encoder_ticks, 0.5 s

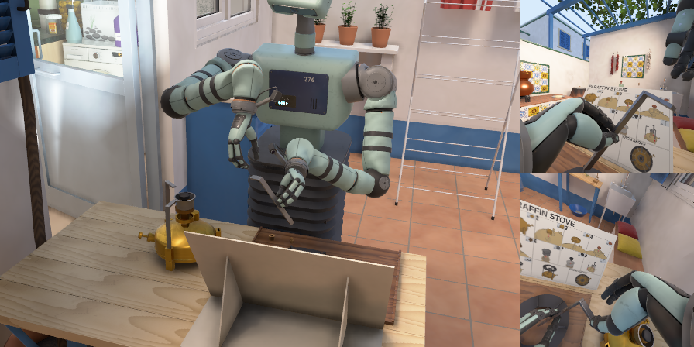R joints 80 30 -45 93 103 -131 143, 532 -21 318, -14 34 -93, 87 -41 -28, 30, tips 13 18 104, 18 60 105, 3 60 105. L joints 25 11 -39 115 -12 -90 133, 519 54 212, 74 -40 -55, -62 -73 -30, 0, tips 13 -34 104, 18 -47 105, 4 -47 105. Torso joints 268. Base. Camera 1697 330 805, -89 -25 -39, -28 96 3
2957,2395,1540,3104,3222,560,3678,30,13,18,104,18,60,105,3,60,105,2335,2175,1606,3361,1912,1019,3562,0,13,-34,104,18,-47,105,4,-47,105,268,0,0,2048

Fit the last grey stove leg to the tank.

2956,2394,1540,3103,3220,560,3677,30,13,18,105,18,60,105,4,61,105,2319,2106,1566,3287,1736,1030,3751,0,14,-44,101,17,-41,103,4,-43,104,269,0,0,2048
